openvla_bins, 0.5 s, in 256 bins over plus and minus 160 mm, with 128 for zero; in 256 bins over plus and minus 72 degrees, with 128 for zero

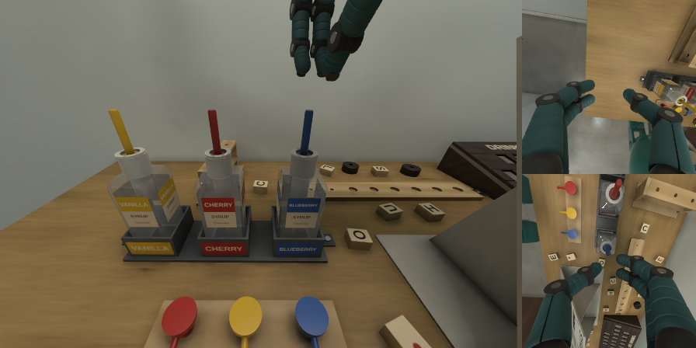R 58 -108 161, -3 83 56, -18 -55 81, 20, tips 0 -19 145, 12 18 147, -12 18 147. L -368 -138 204, 0 87 50, 100 -4 7, 40, tips 0 29 145, 12 -28 147, -12 -28 146. Base. Head 0 30. Camera 240, 0 -87 -50

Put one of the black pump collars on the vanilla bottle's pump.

128 129 129 128 128 128 40 128 128 128 128 128 128 128 128 128 128 130 129 128 128 128 82 128 128 128 128 128 128 128 128 128 128 128 128 128 128
